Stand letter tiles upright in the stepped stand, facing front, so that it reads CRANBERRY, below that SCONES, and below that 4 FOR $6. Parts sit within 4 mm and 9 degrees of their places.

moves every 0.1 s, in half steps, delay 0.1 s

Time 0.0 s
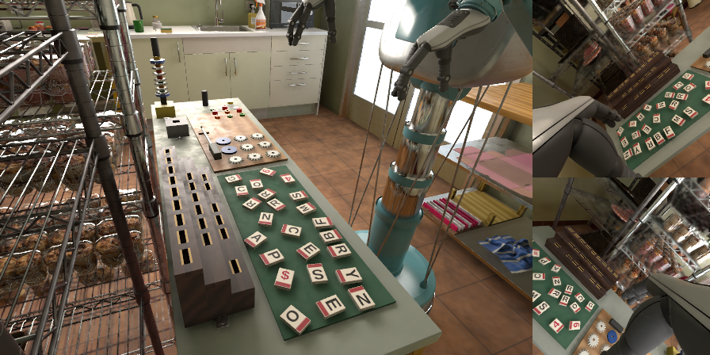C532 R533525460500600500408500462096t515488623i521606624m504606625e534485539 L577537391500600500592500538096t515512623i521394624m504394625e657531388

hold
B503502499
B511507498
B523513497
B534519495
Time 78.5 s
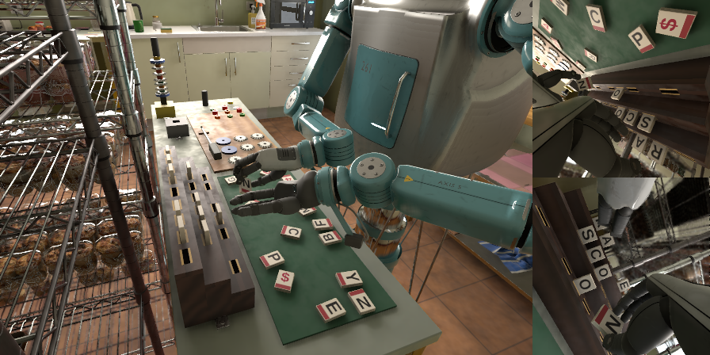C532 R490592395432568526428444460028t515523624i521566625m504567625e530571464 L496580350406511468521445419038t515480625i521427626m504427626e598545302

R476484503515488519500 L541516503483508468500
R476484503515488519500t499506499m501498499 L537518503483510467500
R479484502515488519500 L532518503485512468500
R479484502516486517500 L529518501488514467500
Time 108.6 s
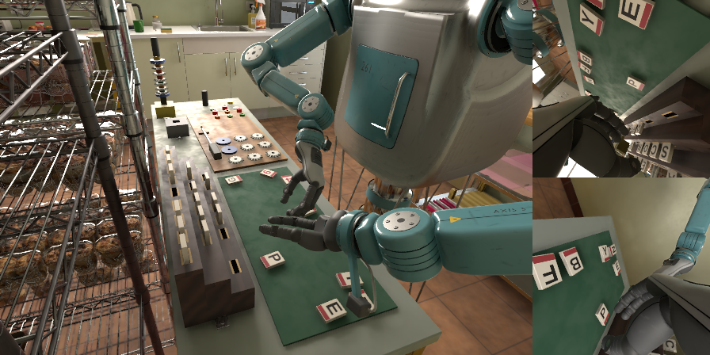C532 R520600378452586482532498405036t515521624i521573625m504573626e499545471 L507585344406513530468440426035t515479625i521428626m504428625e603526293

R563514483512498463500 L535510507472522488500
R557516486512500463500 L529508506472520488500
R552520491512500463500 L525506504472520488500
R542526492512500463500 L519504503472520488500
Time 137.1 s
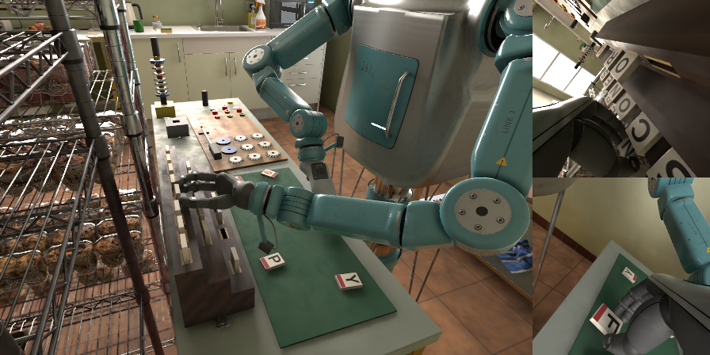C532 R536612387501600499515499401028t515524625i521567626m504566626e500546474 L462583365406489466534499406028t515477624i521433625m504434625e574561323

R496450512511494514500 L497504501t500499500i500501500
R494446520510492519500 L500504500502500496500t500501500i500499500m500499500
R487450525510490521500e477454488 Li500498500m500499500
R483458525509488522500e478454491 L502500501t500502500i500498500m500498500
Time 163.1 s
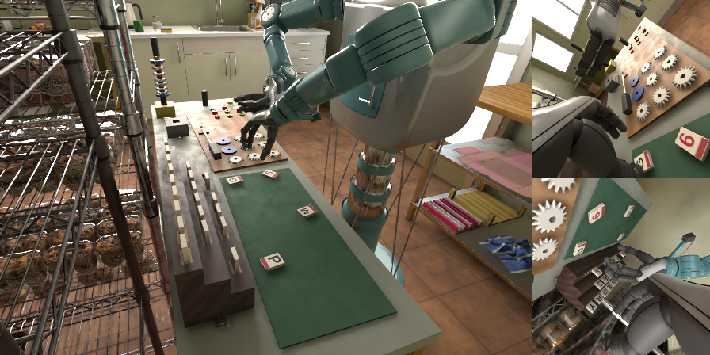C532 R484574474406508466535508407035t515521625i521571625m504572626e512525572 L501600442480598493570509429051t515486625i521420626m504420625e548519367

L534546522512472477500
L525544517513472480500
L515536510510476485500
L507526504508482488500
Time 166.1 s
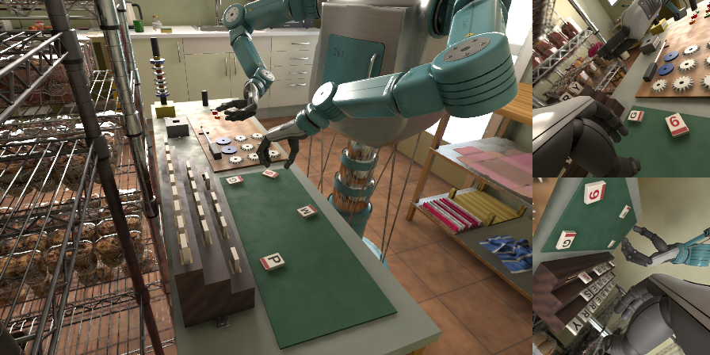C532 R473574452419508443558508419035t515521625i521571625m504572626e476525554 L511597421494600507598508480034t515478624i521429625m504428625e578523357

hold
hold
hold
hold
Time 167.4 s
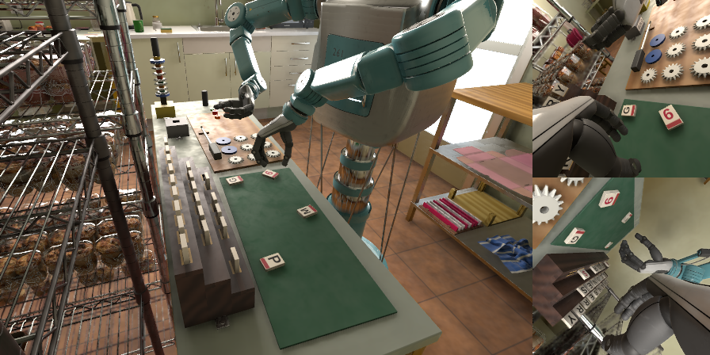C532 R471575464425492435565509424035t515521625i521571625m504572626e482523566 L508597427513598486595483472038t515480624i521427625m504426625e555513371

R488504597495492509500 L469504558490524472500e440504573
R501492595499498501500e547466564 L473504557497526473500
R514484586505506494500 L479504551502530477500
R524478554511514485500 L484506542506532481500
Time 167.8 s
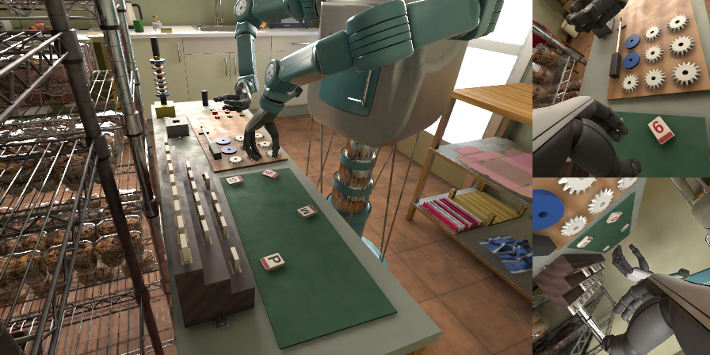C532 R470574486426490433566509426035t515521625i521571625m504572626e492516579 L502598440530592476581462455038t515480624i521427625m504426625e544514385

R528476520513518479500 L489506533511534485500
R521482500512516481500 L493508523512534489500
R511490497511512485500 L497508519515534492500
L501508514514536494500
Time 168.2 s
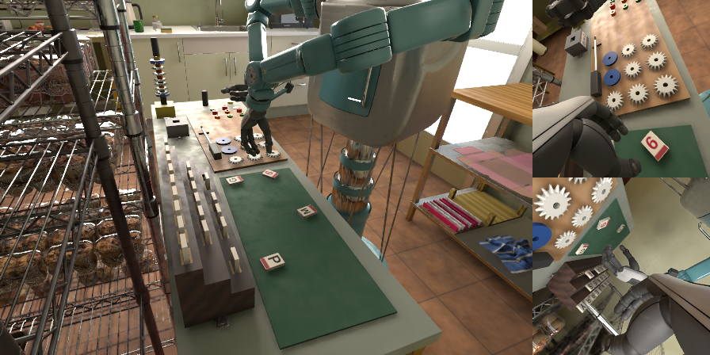C532 R474571488419505441559508420035t515521625i521571625m504572626e498511585 L501599445533591475566459436038t515480624i521427625m504426625e543519390

R501500499503502497500 L505506510514536496500
L506508505515536498500
R500500500 L506508503515534498500
L507508501514534499500
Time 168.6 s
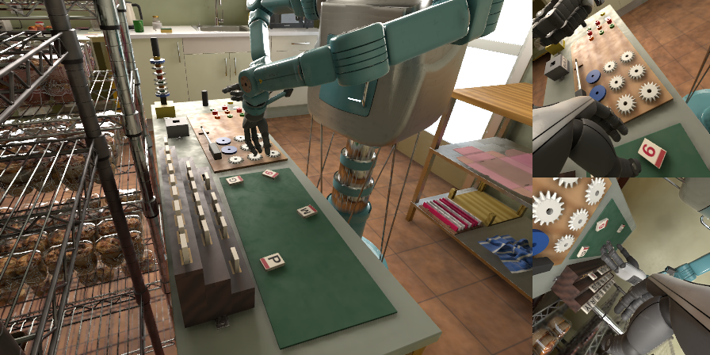C532 R475571488418508443558508419035t515521625i521571625m504572626e498510585 L501601447530593478545466417038t515480624i521427625m504426625e544524390

L508508500516536501500
L507510498516536501500
L508510497514536502500
L507510498514536502500
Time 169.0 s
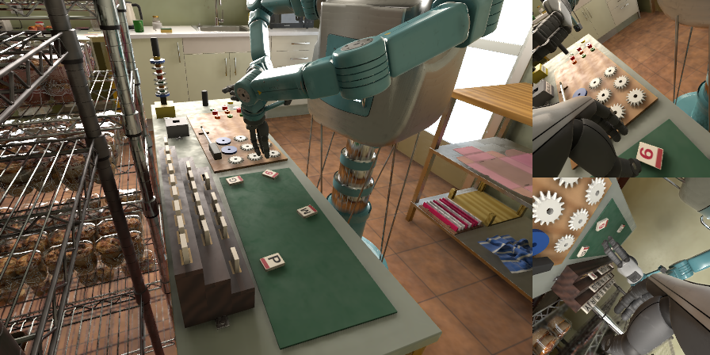C532 R475571488418508443558508419035t515521625i521571625m504572626e498510585 L503603447523596482519477404038t515480624i521427625m504426625e546530390

L510512498514536502500e503514506
L508510500514536505500
L507510498514534505500
L506512497514534505500
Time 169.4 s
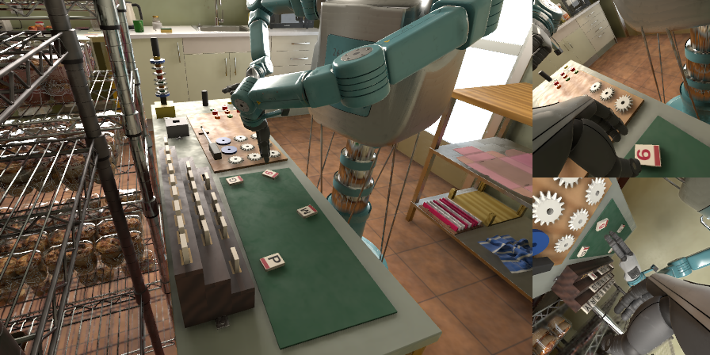C532 R475571488418508443558508419035t515521625i521571625m504572626e498510585 L504605447516598487494488401038t515480624i521427625m504426625e547533391

L506514497513536506500
L506514497513536506500
L506514497513536506500e504524520
L503514497512536508500e504522520
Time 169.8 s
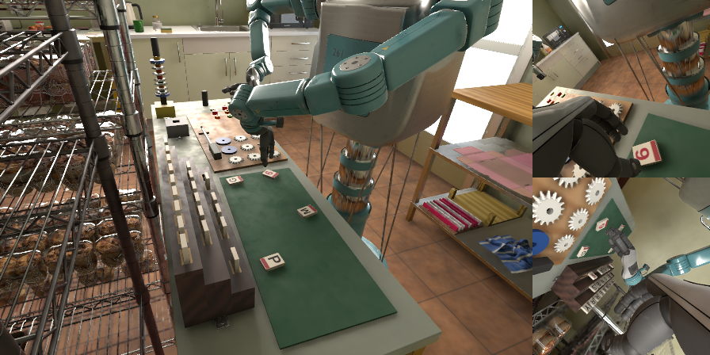C532 R475571488418508443558508419035t515521625i521571625m504572626e498510585 L505608447510599493471496404038t515480624i521427625m504426625e547538394

L504516498512534508500
L501512499510528507500
L501508499506522505500
L500506500503512503500
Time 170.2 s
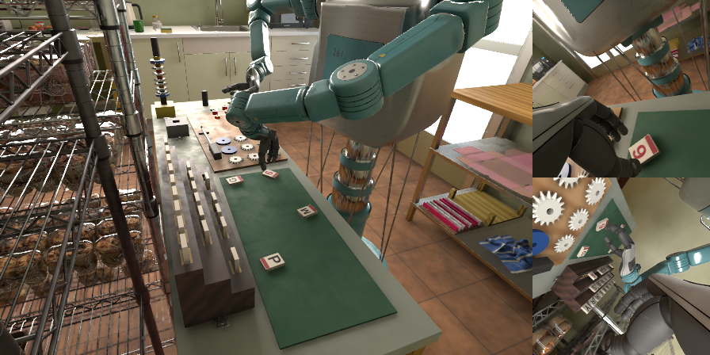C532 R475571488418508443558508419035t515521625i521571625m504572626e498510585 L505611446504600500449502414038t515480624i521427625m504426625e547540398

hold
L500500500
hold
L500502500
L500514500
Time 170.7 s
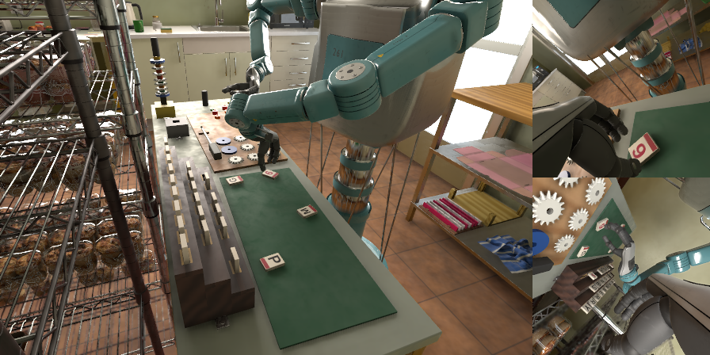C532 R475571488418508443558508419035t515521625i521571625m504572626e498510585 L506611446503600500447502415038t515480624i521427625m504426625e547540399

L500528500
L500530500
L500524500
L500518500
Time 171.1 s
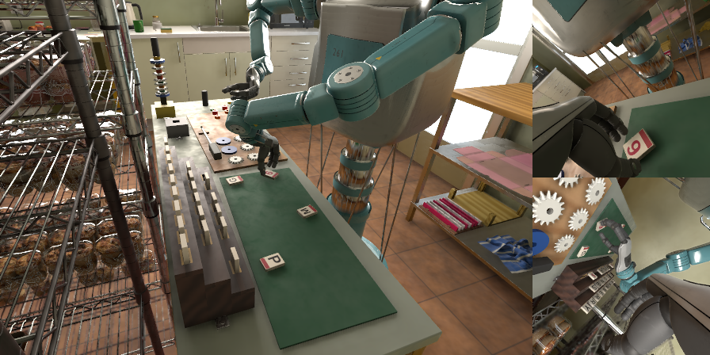C532 R475571488418508443558508419035t515521625i521571625m504572626e498510585 L506617446504600500447502415038t515480624i521427625m504426625e547543402

L500512500
hold
hold
L501506499500500500500
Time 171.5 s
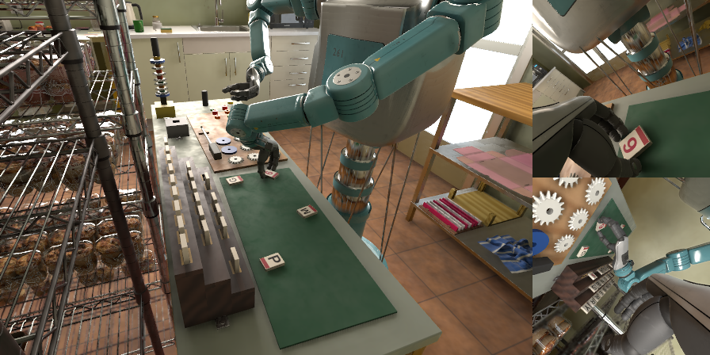C532 R475571488418508443558508419035t515521625i521571625m504572626e498510585 L505618447503600500447502415038t516480624i521427625m504426625e547543403

Lt499498500i500502500m500503500
Lt499496500i500504500m500505500
Li500504500
L500504500i500504500m500505500
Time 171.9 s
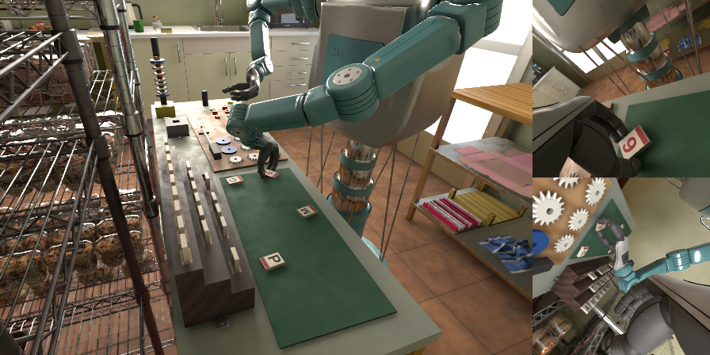C532 R475571488418508443558508419035t515521625i521571625m504572626e498510585 L505618446503600500447501415032t515478624i521430625m504431625e547543402

Lt500496500i500504500m500505500
Li500504500m500505500
Lt500501500i500505500m500502500
Lt500497500i500501500
Lt500496499
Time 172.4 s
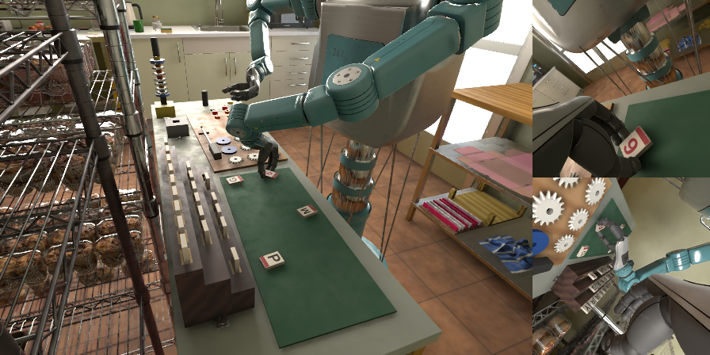C532 R475571488418508443558508419035t515521625i521571625m504572626e498510585 L505618447503600500447501415029t516478624i521433625m504434625e547543403

L501504499t500494499i500501499m500501499
L501498499i500502499
L501482499
L500468500
L500474500
hold
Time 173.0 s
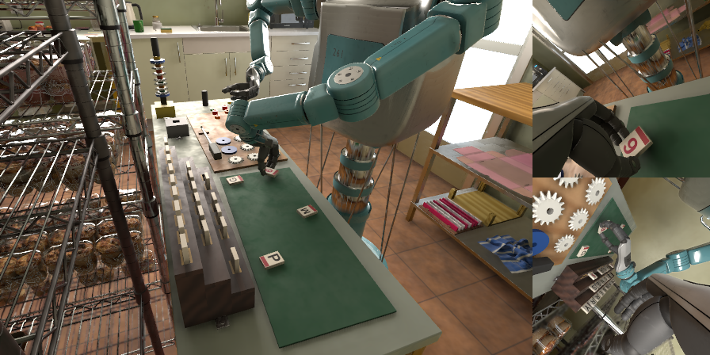C532 R475571488418508443558508419035t515521625i521571625m504572626e498510585 L505614446503600500447502415029t515477624i521433625m504434625e547542400

hold
L500500500
L500498500
L500490500502498507500
L500478497504496514500e512488457
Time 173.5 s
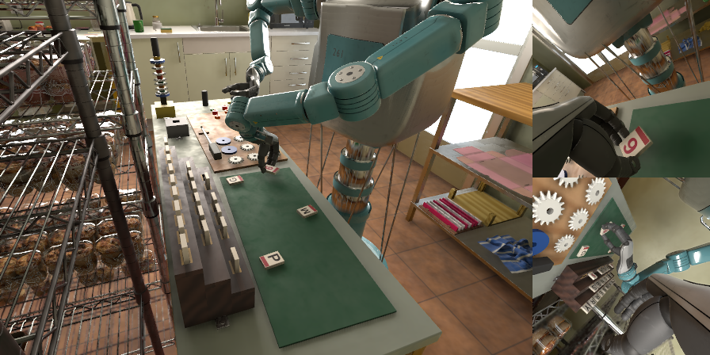C532 R475571488418508443558508419035t515521625i521571625m504572626e498510585 L505612447501600501448501415029t515477624i521433625m504434625e548541398

L498466493504494522500
L494460492507490528500
L488460489507488531500
L482464487509488532500
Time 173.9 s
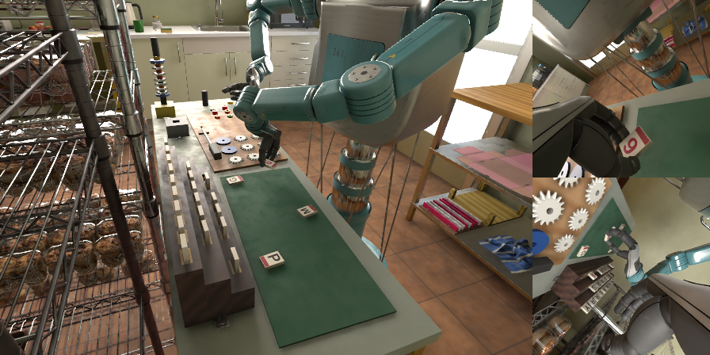C532 R475571488418508443558508419035t515521625i521571625m504572626e498510585 L503604445482598504454495411029t515477624i521433625m504434625e554538384

L475470483509486532500
L472476480506486532500
L468480479506486532500
L466482478506486532500
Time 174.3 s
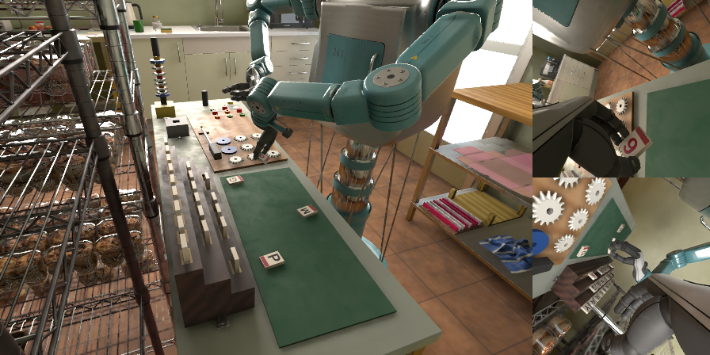C532 R475571488418508443558508419035t515521625i521571625m504572626e498510585 L496598441458591506465490407029t515477624i521433625m504434625e561538376

L465486476503484532500e526498475
L463488475503484532500
L462490474503484532500
L462492474502484531500
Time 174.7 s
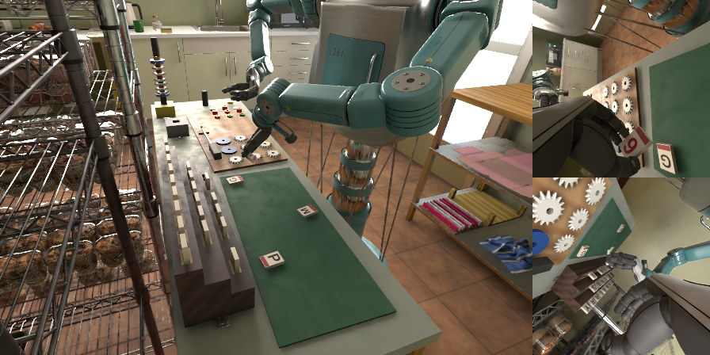C532 R475571488418508443558508419035t515521625i521571625m504572626e498510585 L488595435438578501479485403029t515477624i521433625m504434625e566539371

L460492475500484533500
L460496475499484531500
L462498476499484531500
L463498478497482533500
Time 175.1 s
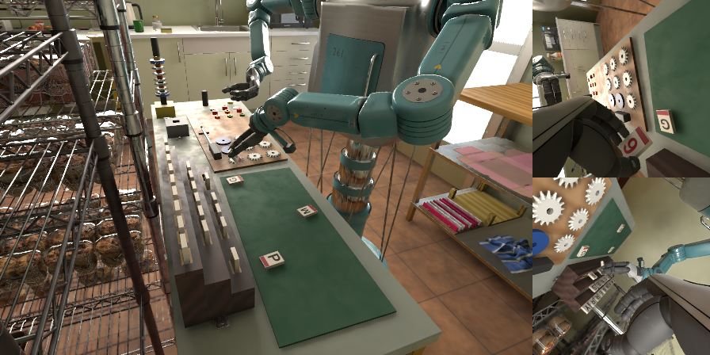C532 R475571488418508443558508419035t515521625i521571625m504572626e498510585 L479593430422562493495482402029t515477624i521433625m504434625e570542371

L463500478497482533500
L465502479496484531500
L466506480496484531500
L468510485495484533500
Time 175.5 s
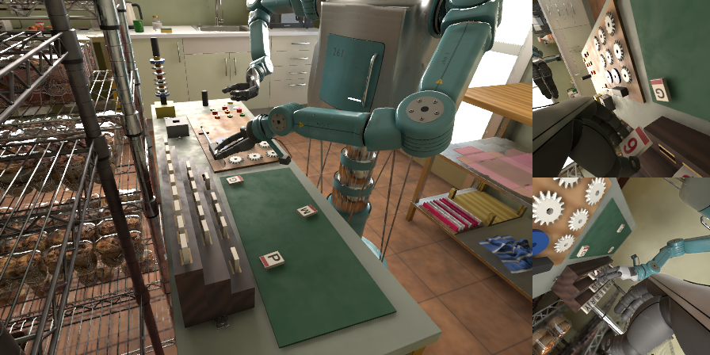C532 R475571488418508443558508419035t515521625i521571625m504572626e498510585 L470593425411542481511480403029t515477624i521433625m504434625e575552376

L470514486495484533500
L471516487496484531500
L478514491496486526500
L486512495495490520500
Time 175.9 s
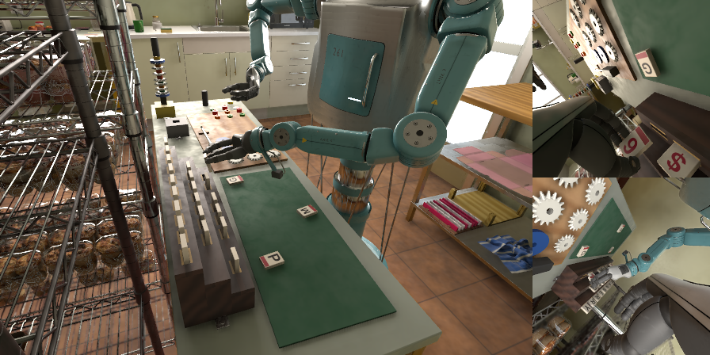C532 R475571488418508443558508419035t515521625i521571625m504572626e498510585 L465595422407523472524482405029t515477624i521433625m504434625e580565388

L491508498498494511500
L497504500
hold
hold
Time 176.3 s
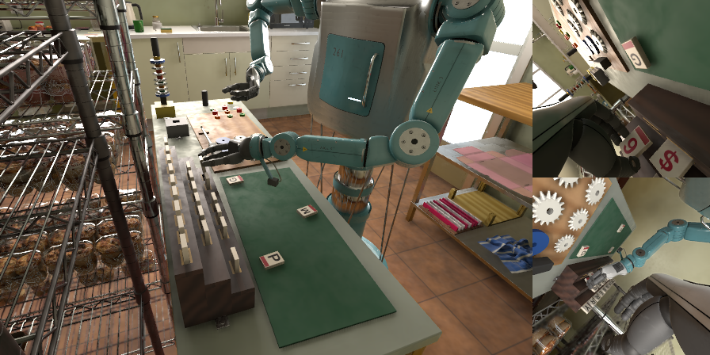C532 R475571488418508443558508419035t515521625i521571625m504572626e498510585 L463596421407516468529482406029t515477624i521433625m504434625e581567392

L500508500499500501500
L500516500
L500516500500502503500
L499512501
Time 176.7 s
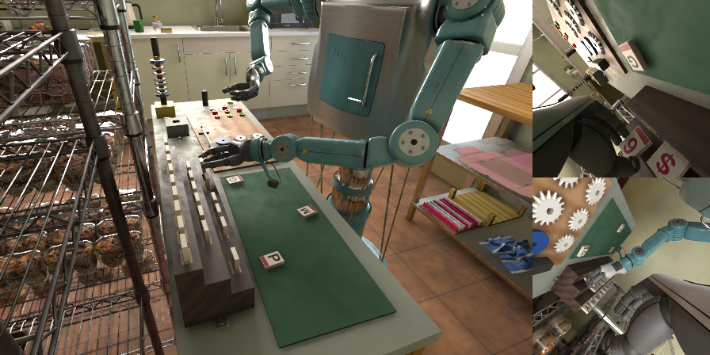C532 R475571488418508443558508419035t515521625i521571625m504572626e498510585 L463598422406515468529482406029t515477624i521433625m504434625e581568392

L497506500500500500500
L496504502500500500500
L499508501502500510500
L504512501505500518500
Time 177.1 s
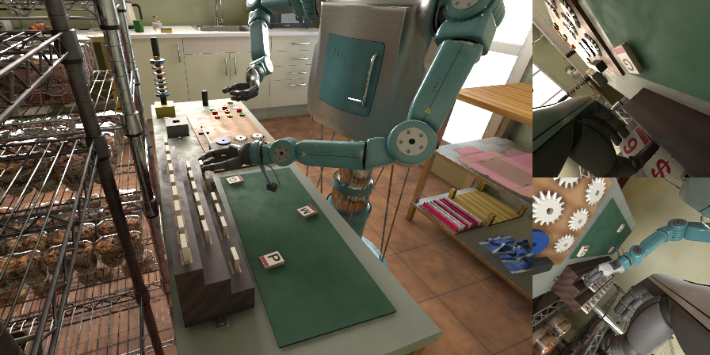C532 R475571488418508443558508419035t515521625i521571625m504572626e498510585 L463600422406512469529483406029t515477624i521433625m504434625e580568394

L506510500504498514500
hold
hold
hold
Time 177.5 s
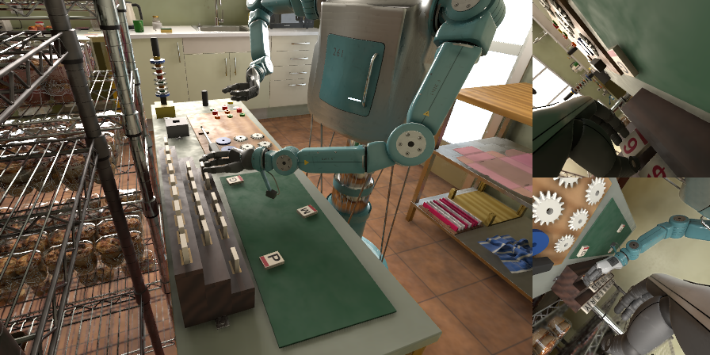C532 R475571488418508443558508419035t515521625i521571625m504572626e498510585 L463601422405507468531487406029t515477624i521433625m504434625e582570397

L501502499507500501500
L501504496511500502500t501496500
L501506496509500502500t500499500i500501500m500501500
L501506499506500503500t500501500i500499500m500499500
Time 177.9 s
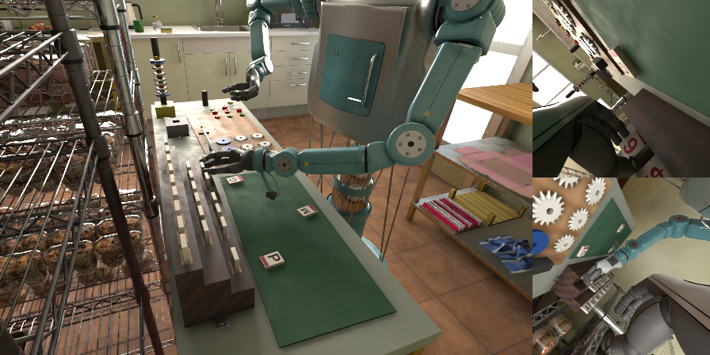C532 R475571488418508443558508419035t515521625i521571625m504572626e498510585 L464601421405508468531492405029t516477624i521433625m504434625e582570396

L503504500504500501500t500501500i500498500m500498500
L503500503t500502500i500498500m500498500
L507494504
L513488506t500501500i500498500m500498500
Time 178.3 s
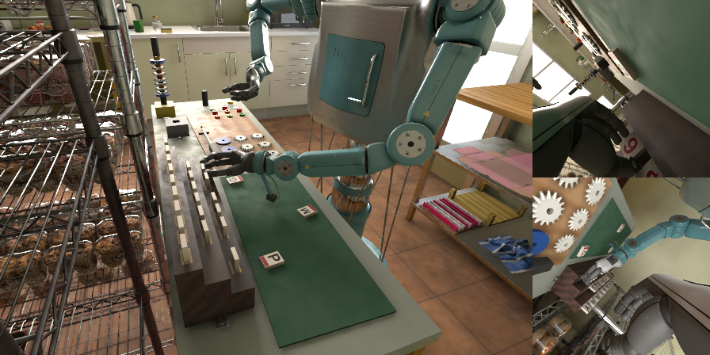C532 R475571488418508443558508419035t515521625i521571625m504572626e498510585 L464601422405508469531494405033t515479624i521431625m504432625e583570397

L523480510t500499500i500498500m500497500
L534470510501500501500
L551464495510500504500
L562464476520502505500
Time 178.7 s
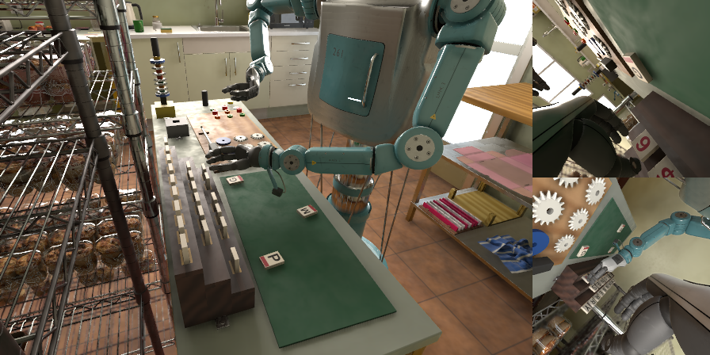C532 R475571488418508443558508419035t515521625i521571625m504572626e498510585 L470596423405508469531496405034t516478624i521429625m504429625e592572395

L570468450522502506500i500499500
L570470431516502506500
L565474422510502504500
L564480417506502503500
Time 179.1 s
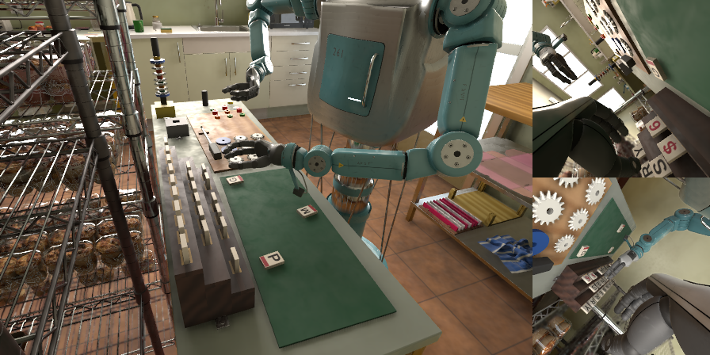C532 R475571488418508443558508419035t515521625i521571625m504572626e498510585 L485590412405509471530509405035t516478624i522428625m504429625e606567381

L562484416
L562486413499500501500
L561490412496498499500
L561492412493498499500
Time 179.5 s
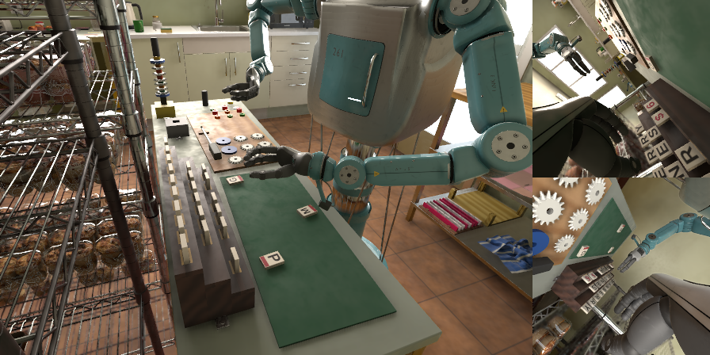C532 R475571488418508443558508419035t515521625i521571625m504572626e498510585 L500586391405509471529510405035t516478624i522428625m504429625e619556369

L561494415489498498500e546438458
L558494418484498497500
L545496435483498495500
L528500460483498495500
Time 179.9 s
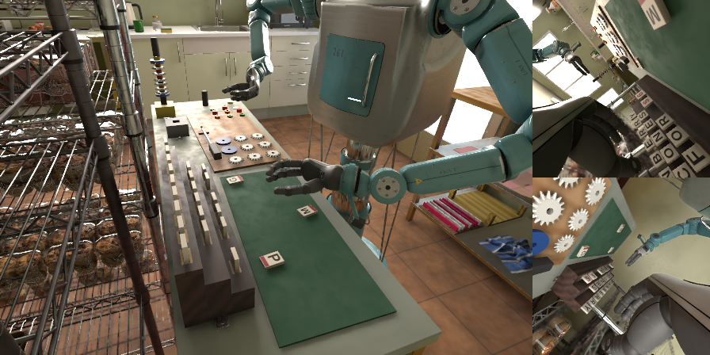C532 R475571488418508443558508419035t515521625i521571625m504572626e498510585 L511585376405508470531501405035t516478624i522428625m504429625e627544362

L513500482
L504500493496500499500
hold
hold
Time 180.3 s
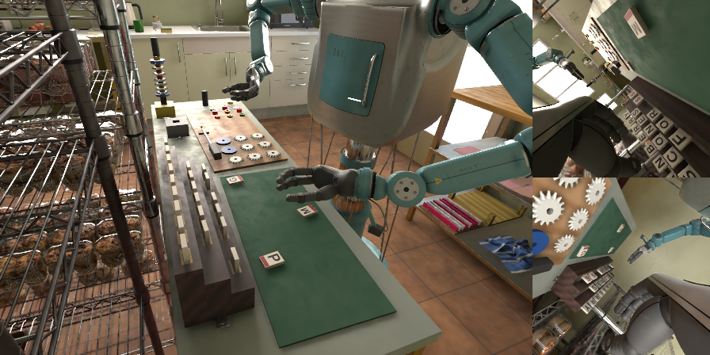C532 R475571488418508443558508419035t515521625i521571625m504572626e498510585 L514585372405508469531494405035t516478624i522428625m504429625e629542361

L499500501
hold
hold
hold
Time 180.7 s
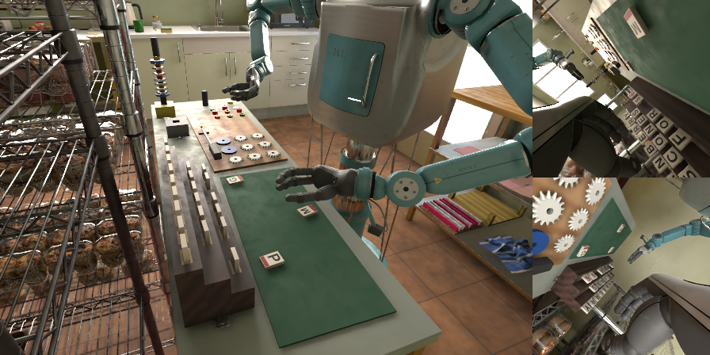C532 R475571488418508443558508419035t515521625i521571625m504572626e498510585 L514585372405508469531494405035t516478624i522428625m504429625e629542361

hold
hold
hold
hold
